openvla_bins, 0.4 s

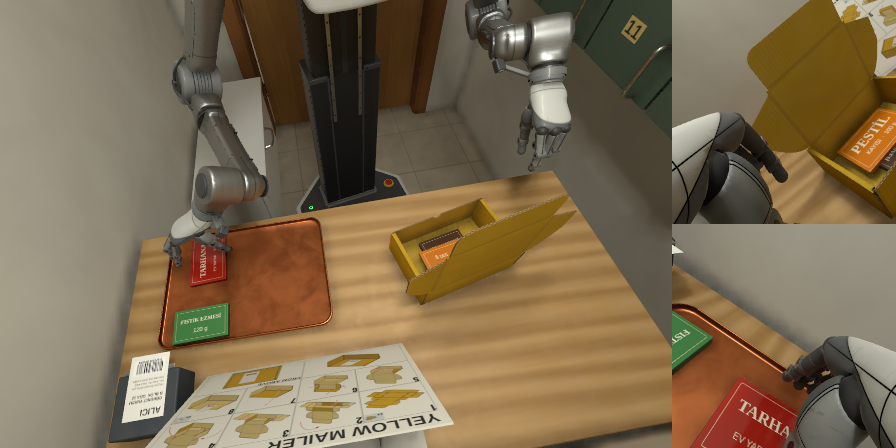R -328 78 811, 6 60 80, -98 18 -7, 104, tips 9 -10 133, 25 112 135, 7 112 135, -11 113 131. L 418 -147 721, 8 68 73, -2 -73 69, 27, tips 14 -21 134, 16 -81 136, 6 -46 80, -11 -44 71. Base. Camera 751, -7 -52 -85

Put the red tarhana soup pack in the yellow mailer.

129 136 141 128 128 128 255 128 128 128 128 128 128 128 128 128 128 128 128 128 128 128 128 128 128 66 128 128 128 128 128 128 128 128 128 128 128 128 128 128 128
